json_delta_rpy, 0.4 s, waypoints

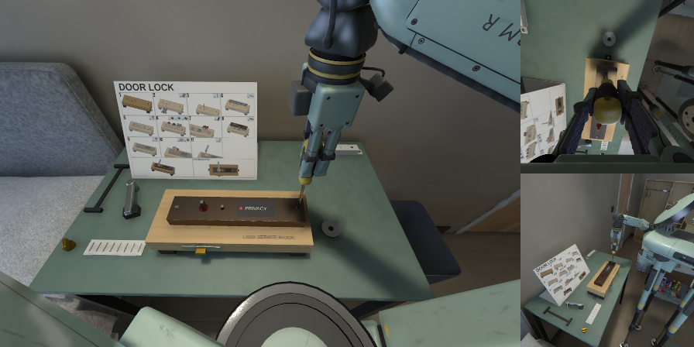R 505 45 279, 0 0 -100, -87 -49 0, 31. Base. Head 22 48. Camera 229 30 533, 62 25 -74, 37 -93 0

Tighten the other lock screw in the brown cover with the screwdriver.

{"arm": {"position": {"x": 0.0, "y": 0.1, "z": 4.0}, "rotation": {"roll": 0.0, "pitch": 0.0, "yaw": 1.1}, "grip": 0.00}, "base": {"forward": -0.1, "left": -0.1, "turn_left": 0.0}, "head": {"pan": -0.2, "tilt": -0.1}}
